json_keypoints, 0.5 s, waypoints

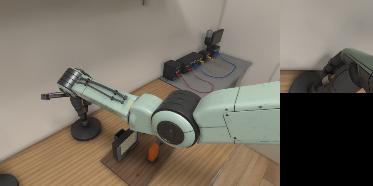R 858 -36 115, 0 0 -100, 69 -72 0, 16, tips 21 37 148, 31 72 149, 8 72 150, -13 50 69. Base. Camera 336 297 641, 45 -67 -59, -82 -58 3
{"arm": {"points": [857.7, -35.8, 234.8, 845.4, -22.7, 114.8, 870.1, -48.6, 114.8], "thumb": [20.6, 36.9, 148.1], "index": [31.0, 71.9, 149.4], "middle": [8.1, 71.8, 150.0], "ring": [-13.5, 50.2, 69.2]}, "base": [0.0, 0.0, 0.000]}

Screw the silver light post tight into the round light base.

{"arm": {"points": [857.4, -35.1, 234.7, 851.8, -26.7, 114.6, 863.8, -43.9, 114.7], "thumb": [20.6, 58.9, 140.1], "index": [29.0, 61.8, 145.4], "middle": [7.1, 59.8, 144.1], "ring": [-13.5, 51.5, 67.5]}, "base": [-0.1, 0.0, 0.000]}
